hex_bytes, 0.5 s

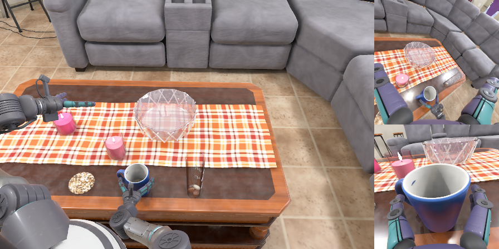R -161 804 502, 6 23 97, 100 0 -6, 83, tips 0 -54 94, 8 53 94, -8 53 95. L -263 474 532, 65 38 65, 76 -34 -56, 83, tips 0 73 79, 8 -71 82, -8 -71 82. Camera 870, 1 73 69, 100 -1 0

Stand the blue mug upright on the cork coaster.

A429125FF81A79D7F300080080080080080080080080080088C8A8AF2A007ED7860008007AD855800857851800857851
